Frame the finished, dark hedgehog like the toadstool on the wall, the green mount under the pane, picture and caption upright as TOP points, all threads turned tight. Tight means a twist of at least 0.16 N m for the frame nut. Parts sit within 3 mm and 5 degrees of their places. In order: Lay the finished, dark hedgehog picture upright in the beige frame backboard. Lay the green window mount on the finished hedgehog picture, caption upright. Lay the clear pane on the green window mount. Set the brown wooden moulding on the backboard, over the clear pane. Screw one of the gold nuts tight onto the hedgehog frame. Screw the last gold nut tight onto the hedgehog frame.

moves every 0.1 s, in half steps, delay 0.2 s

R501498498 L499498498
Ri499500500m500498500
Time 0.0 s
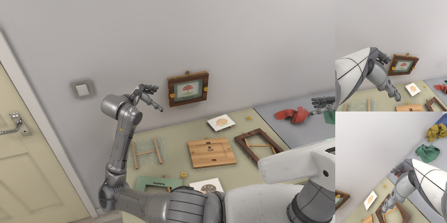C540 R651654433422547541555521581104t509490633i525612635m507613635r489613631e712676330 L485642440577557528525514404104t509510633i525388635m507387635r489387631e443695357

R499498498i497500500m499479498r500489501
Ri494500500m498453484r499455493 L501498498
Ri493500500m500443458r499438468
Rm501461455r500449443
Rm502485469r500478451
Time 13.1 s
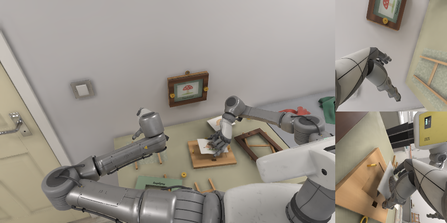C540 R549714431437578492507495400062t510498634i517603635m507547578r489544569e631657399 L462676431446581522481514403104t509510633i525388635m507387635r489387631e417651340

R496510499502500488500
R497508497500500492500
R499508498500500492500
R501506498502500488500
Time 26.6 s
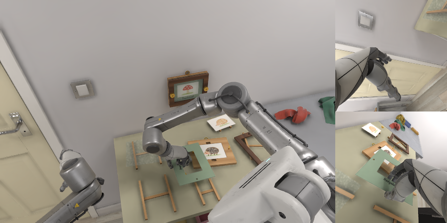C540 R505708402496600501595504530038t514523634i526577636m507578635r489546561e556615399 L399676372442581501517514403104t509510633i525388635m507387635r489387631e390651270

R561498507500440500500
R564498509500438500500
R564496512501438498500
R566496516501440498500e573464504
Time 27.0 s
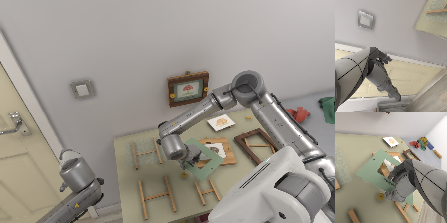C540 R517708403496600499571504571038t514523634i526577636m507578635r489546561e568607401 L399676372442581501517514403104t509510633i525388635m507387635r489387631e390651270

R569498518500440500500
R571498522500440500500
R572498528500444500500
R570500534500454500500
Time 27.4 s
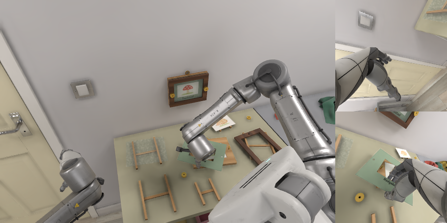C540 R532708407497600498530503595038t514523634i526577636m507578635r489546561e586599403 L399677372442581501517514403104t509510633i525388635m507387635r489387631e390651270

R563502534500466500500
R542506525500482500500e549498492
R520510513
hold
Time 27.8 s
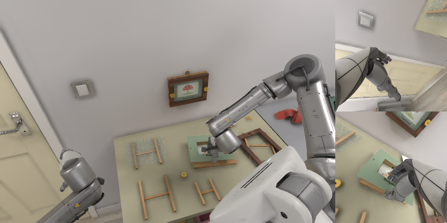C540 R546708414498600496494504600038t514523634i526577636m507578635r489546561e609595401 L399676372442581501517514403104t509510633i525388635m507387635r489387631e390651269

R503502500503500500500
hold
hold
R501502498
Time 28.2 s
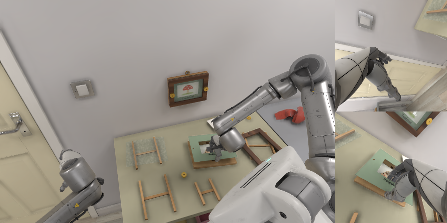C540 R549710416498600497491503600038t514523634i526577636m507578635r489546561e611596401 L399677372442581501517514403104t509510633i525388635m507387635r489387631e390651269

R501508498
R503510500499500502500
R503510500
R503510500
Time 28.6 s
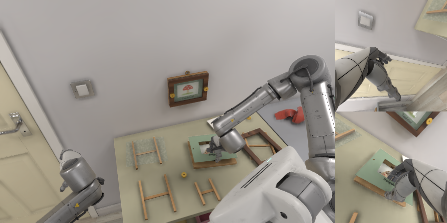C540 R549711415498600497492503600038t514523634i526577636m507578635r489546561e611597402 L399676372442581501517514403104t509510633i525388635m507387635r489387631e390651269

R501512498499500502500
R503512500494500501500
R503512500491500498500
R502512501491500498500t500497501i500501501m500501501r500498511
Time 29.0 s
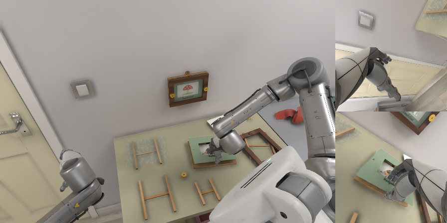C540 R549713416497600496491503600038t514523634i526577636m507578635r489546561e611599402 L399676372442581501517514403104t509510633i525388635m507387635r489387631e390651269

R502510501493500499500i500502500m500502501
Rm500502501r500499508
Rt500499500i500501500m500501500
hold
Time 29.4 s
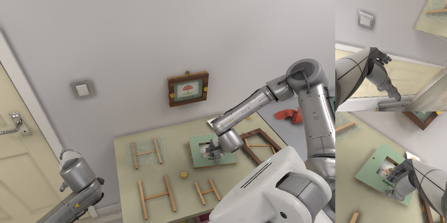C540 R549716416498599490491510599033t515527634i526575636m507575635r489544569e611600403 L399676372442581501517514403104t509510633i525388635m507387635r489387631e390651269

Rt500498500i500502500m500502500
R502498497506500499500t499495500i500505500m500505500
R502498494510500500500t499492500i500508500m500508500
R500498490513500500500t499492500i500508500m500508500
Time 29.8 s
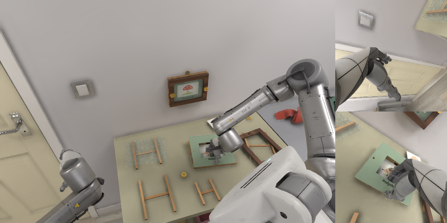C540 R549716416498599490491510599037t514525634i526577635m507577635r489544571e611600403 L399676372442581501517514403104t509510633i525388635m507387635r489387631e390651269

R501498488517500498500
R501498488518502499500
R502500491518502499500
R502502494517500501500
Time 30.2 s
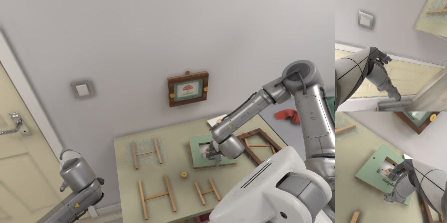C540 R549716415499600499491501600053t513517634i526586635m507586635r489544571e608601404 L399676372442581501517514403104t509510633i525388635m507387635r489387631e390651269

R501506493517500501500
R502508491519500502500
R502508491520500503500
R502508494519500502500
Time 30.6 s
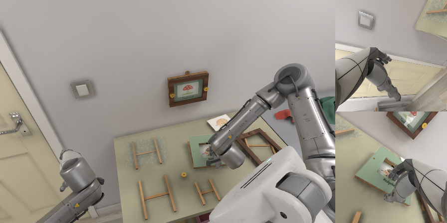C540 R549717414499599514492486599054t513516634i526586635m507586635r489544571e603605405 L399676372442581501517514403104t509510633i525388635m507387635r489387631e390651269

R502508494514500501500
R501504496512500501500
hold
hold
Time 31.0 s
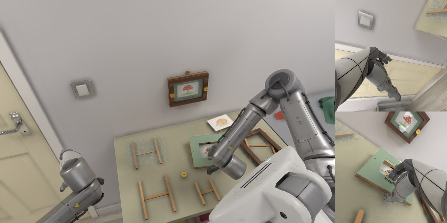C540 R549719413497596526492473596054t513516634i526586635m507586635r489544571e598611407 L399676372442581501517514403104t509510633i525388635m507387635r489387631e390651269

Rt500503500i500499500m500499500
Rt501506500i500496500m500496500
Rt501506500i500492500m500495500
Rt501505500i500495500m500495500
Rt501504500i500495500m500495500
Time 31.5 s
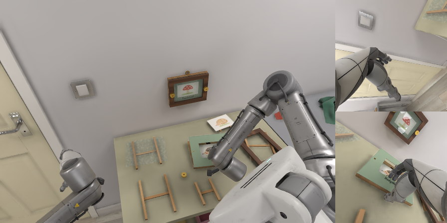C540 R548719413497596528492472596050t513519634i526585635m507585635r489544571e597613408 L399676372442581501517514403104t509510633i525388635m507387635r489387631e390651269

Ri500496500m500495500
Rt500504499i500498499m500499499r500500499
Rt501509498i500497499m500498499r500500497
Rt501509498
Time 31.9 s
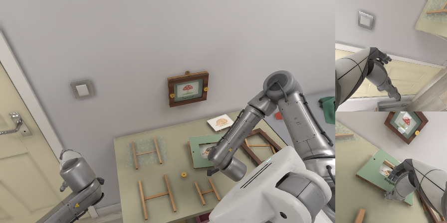C540 R548719413497596528492472596040t514522635i526578636m507579636r489544571e597613408 L399676372442581501517514403104t509510633i525388635m507387635r489387631e390651269

Rt500508499i499496500m500496499r500500497
Rt500507499i499495500r500500497
Rt500507499r500500497
Rt500508498r500500497
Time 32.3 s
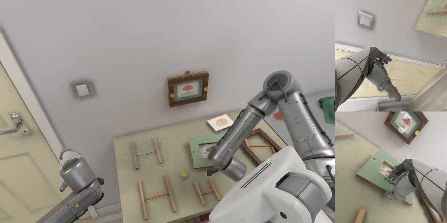C540 R548719413497596528492472596039t514524634i526579635m507579635r489544568e597613408 L399676372442581501517514403104t509510633i525388635m507387635r489387631e390651269

hold
Rt500508499r500501497
hold
R501494498496500499500
R503490500490500500500t500508498r500501498
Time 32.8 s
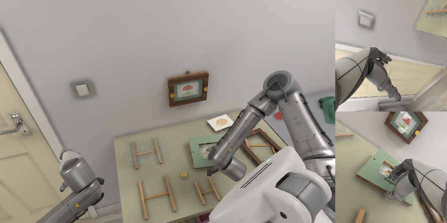C540 R548719413497596528492472596038t514524634i525578636m507579635r489544564e597613408 L399676372442581501517514403104t509510633i525388635m507387635r489387631e390651269

R503486500487500500500t500508498
R503486500484500498500t500508498r500501499
R502484501481500498500t500508499r500501499
R502482504478500498500t500508499
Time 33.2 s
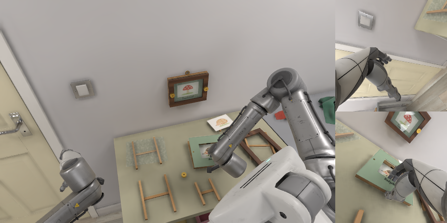C540 R549717413497598522492478597038t514524634i525578636m507579635r489545561e600609407 L399676372442581501517514403104t509510633i525388635m507387635r489387631e390651269

R504482505478500498500t500508499e524462486
R505484504481500498500t500508499
R502484504486500499500t500508499
R500490503490500500500t500508499
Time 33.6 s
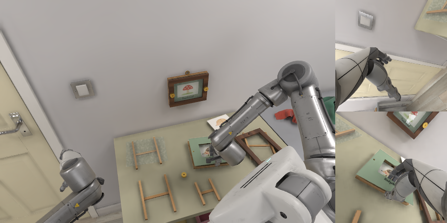C540 R549714413499600507492493599039t514524634i525578636m507579635r489546560e605601404 L399676372442581501517514403104t509510633i525388635m507387635r489387631e390651269

Rt500508499
R504498498t500508498i500496499
R504498498t500508498
Rt500508498
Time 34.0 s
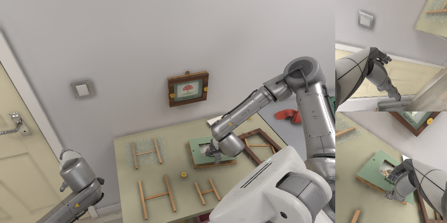C540 R549712414500600499492501600039t514524634i525578636m507579635r489546560e608598403 L399676372442581501517514403104t509510633i525388635m507387635r489387631e390651269

Rt500508499
Rt500508499
R502500501502500501500t500508499
R502502504503500502500t500508498
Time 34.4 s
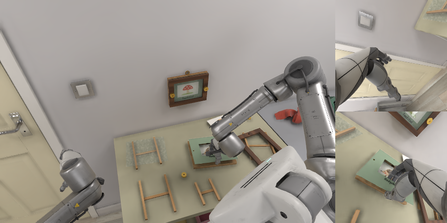C540 R549712414500600499492501600038t514524634i526578635m507579635r489546560e608598402 L399676372442581501517514403104t509510633i525388635m507387635r489387631e390651269

R502504507505500504500t500508498
R502504507504502505500t500508499
R502502504t500508499
R502504501502500501500t500508499
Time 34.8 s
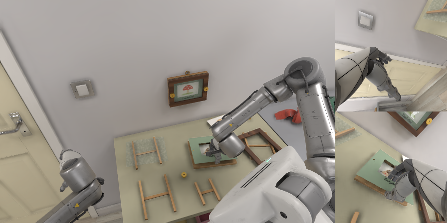C540 R549713415499600501492499600038t514524634i526578635m507579635r489546560e609599403 L399676372442581501517514403104t509510633i525388635m507387635r489387631e390651269

R503504500t500508499
R503504500t500508499
R502504501t500508498
R502502501t500508498
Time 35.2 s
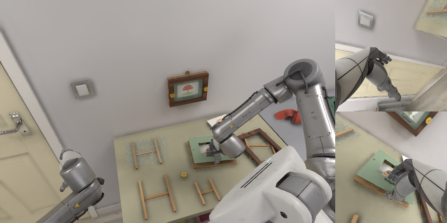C540 R549714416497600502493498600039t514524634i526578635m507579635r489546560e609600403 L399676372442581501517514403104t509510633i525388635m507387635r489387631e390651269

R503502500t500508498
R503502500t500508499
Rt500508499
R501500498t500508499
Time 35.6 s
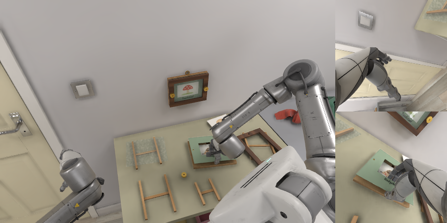C540 R549715416497600502493498600038t514524634i526578635m507579635r489546560e609601404 L399676372442581501517514403104t509510633i525388635m507387635r489387631e390651269

Rt500508499
Rt500508498
Rt500508498
Rt500508499
Rt500508499
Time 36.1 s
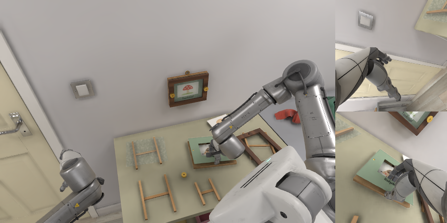C540 R549715416497600502493498600039t514524634i526578635m507579635r489546560e609602404 L399676372442581501517514403104t509510633i525388635m507387635r489387631e390651269

R503502500497500498500t500508499
R503506500492500497500t500508499
R503506500490500497500t500508499
R503506500491500498500t500508499
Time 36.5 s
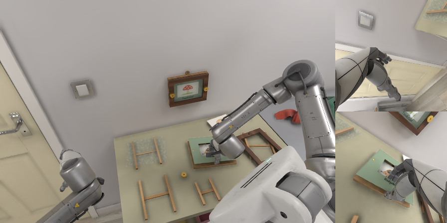C540 R549716416498600501493499600039t514524634i526578635m507579635r489546560e608601404 L399676372442581501517514403104t509510633i525388635m507387635r489387631e390651269

R500504500493500499500t500508498
Rt500508498
Rt500508499
Rt500508499
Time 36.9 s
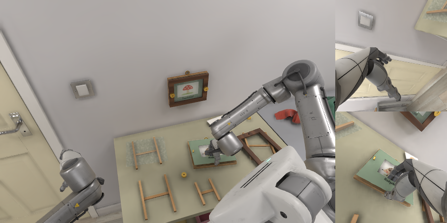C540 R549717416500600495493505600039t514524634i526578635m507579635r489546560e608602404 L399676372442581501517514403104t509510633i525388635m507387635r489387631e390651269

Rt500507499m500497500
Rt500503500i500498500m500499500
Rt500500499i500501500m500500499
Rm500501500
Rt500499500i500501500m500501500
Ri500501500m500501500
Rt500498500i500502500m500502500
Rt499495500i500506500m500505500r500499502
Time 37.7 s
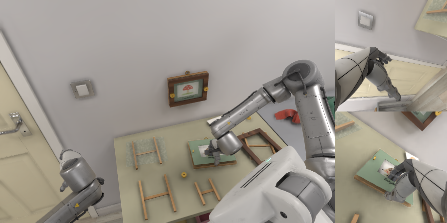C540 R549717416500600494493506600041t514522634i526579636m507580635r489546560e609601404 L399676372442581501517514403104t509510633i525388635m507387635r489387631e390651269

Rm500504500r500498505
Rr500497507
Rr500498507
Rt500499500r500500505
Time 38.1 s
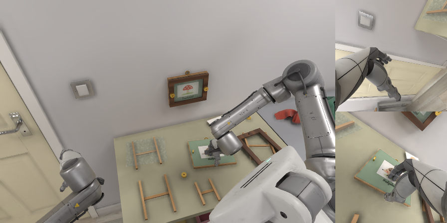C540 R549717416500600494493506600050t513518634i526584636m507584635r489545562e609601404 L399676372442581501517514403104t509510633i525388635m507387635r489387631e390651269

Rr500500503
R503492500r500500502
R503484500
R502470497
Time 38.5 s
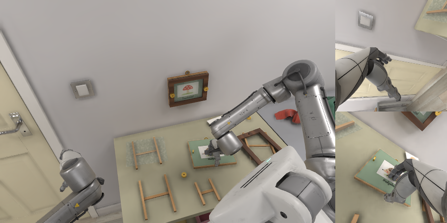C540 R549717416500600494493506600052t513517634i526585636m507585635r489544570e609601404 L399676372442581501517514403104t509510633i525388635m507387635r489387631e390651269

R502456497
R501458498e507466485
R501470498
R501484498
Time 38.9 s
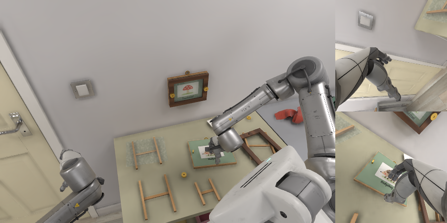C540 R549713416500600494493506600053t513517634i526585636m507585635r489543571e611597402 L399676372442581501517514403104t509510633i525388635m507387635r489387631e390651269

R503494500
R503498500
hold
hold
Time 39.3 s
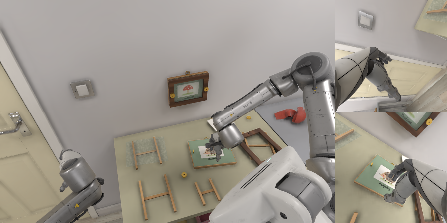C540 R548707416500600494493506600053t513517634i526585636m507585635r489543571e611593400 L399676371442581501517514403104t509510633i525388635m507387635r489387631e390651269

hold
Lr499514501
Lr498542493
Li501500500r500564464
Lr501549446
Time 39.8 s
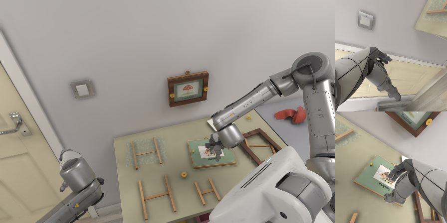C540 R549707416500600494493506600053t513517634i526585636m507585635r489543571e611593400 L399676372442581501517514403104t509510633i525388635m507387635r488397632e390651269

Lr502522456
hold
Lr501501493
Rt500501500i500499500 Lt500497501i500501501m500501500r500500495
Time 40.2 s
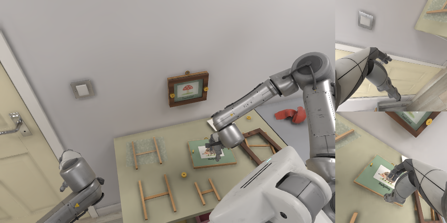C540 R549707416500600494493506600053t513517634i526585636m507585635r489543571e611593400 L399676372442581501517514403104t509510633i526388635m507387635r489457578e390651269

R493498502500502500500t501504500i500496500m500496500 L509500507t501494501i500505501m500504500
R478494508500504500500t501507500i500492500m500493500 L517504521501496498500t501491500i500508500m500508500
R454492520495518504500t502510500i500490500m500490500 L528512545501482488500t502490500i500508500m500510500
R431490530490540510500t502510500i500489500m500489500 L543518569503466477500t502491500i500506499m500510500
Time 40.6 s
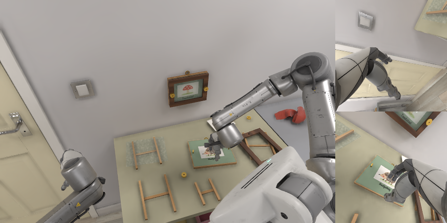C540 R547707416500600494494506600048t513519634i526583636m507582635r489543571e611593400 L400677373442581501518514403097t509505634i526393637m506390635r489457572e390652271

R419488536485556513500t502510500i500489500m500489500 L553520585505450468500t502490500i500506499m500510500
R415488538481566515500t501509500i500494500m500495500 L556522587505440464500t502490500i500508499m500510500e541536659
R415486535481570515500t500502500i499495500m500495500 L556520584505438461500t502489500i500509500m500511500e537486638
R414484532482572516500t500502500 L553518582506436459500t502490500i500510500m500511500e535466618
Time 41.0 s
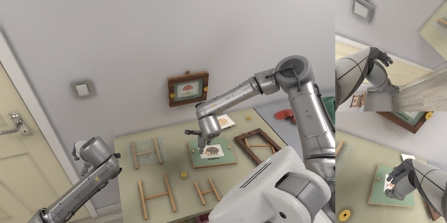C540 R531705423489598486526516595021t515531634i526569636m507569635r489543571e600597402 L410682388461591488549510413073t512492634i526403635m506404635r489457572e395666298

R414486532482572516500t500502499i499497499m500498499 L553520579506436459500t502490500i500510500m500511500e534460600
R413486534482570516500t500499500i500500499m500499500 L550522579508436461500t501491500i500511500m500510500e540468592
R416490533482568516500t500501500i500501500 L550524579508434461500t501491500i500511500m500510500e541472580
R417496532482568516500t500505499i500498499m500498499 L553526579508434458500t501491500i500511500m500510500e539464571
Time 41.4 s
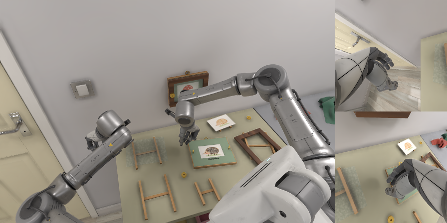C540 R510702431469594483569534564014t516535634i525565635m507566635r489543571e585605405 L423688406498598481584491447046t514479634i526416635m506418635r489457572e402661324

R433512524486558515500t501512497i499494499m499495498r500500497 L552530573509436459500t501491500i500510500m500511500e533460559
R456534517491542511500t501514496i499492498m499493497 L547540567509438462500t501492500i500505500m500505500e529464548
R478538508495526506500t499495501i501504501m500503501r500500499 L533552546507448468500t500497500i500505500m500505500e521490529
R494530501t498491503i501506502r500500503 L517564524506462476500t500497500i500504500e514528508
